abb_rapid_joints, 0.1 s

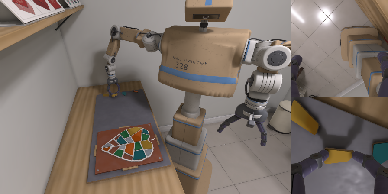R joints 56 107 -128 89 -19 10 -73, 6 -654 53, 0 0 -100, -86 52 0, 39, tips 0 -26 146, 0 29 147. L joints 119 40 -110 124 -76 17 -97, 324 260 285, 0 0 -100, 0 -100 0, 126, tips 0 75 146, 0 -74 147. Torso joints 624. Base. Camera 868 157 753, -72 -42 -55, -49 87 -3
T_ROB_R: MoveAbsJ [56.4,106.9,-128.1,89.3,-18.9,9.8,-73.2], vmax, fine, tool0;
T_ROB_R: g_MoveTo 39.1;
T_ROB_R: Set_thumb [0.0,-26.4,146.1];
T_ROB_R: Set_index [0.0,29.3,146.5];
T_ROB_L: MoveAbsJ [118.6,39.7,-110.3,124.3,-76.4,16.9,-97.1], vmax, fine, tool0;
T_ROB_L: g_MoveTo 126.1;
T_ROB_L: Set_thumb [0.0,74.6,146.0];
T_ROB_L: Set_index [0.0,-74.0,146.6];
Set_torso [624.5];
Set_base [0.0,0.0,0.0];

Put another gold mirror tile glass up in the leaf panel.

T_ROB_R: MoveAbsJ [57.0,106.9,-121.1,96.9,-26.2,2.8,-63.5], vmax, fine, tool0;
T_ROB_R: g_MoveTo 24.3;
T_ROB_R: Set_thumb [0.0,-15.8,143.3];
T_ROB_R: Set_index [0.0,11.7,141.5];
T_ROB_L: MoveAbsJ [118.6,39.6,-110.4,124.2,-76.4,16.9,-97.1], vmax, fine, tool0;
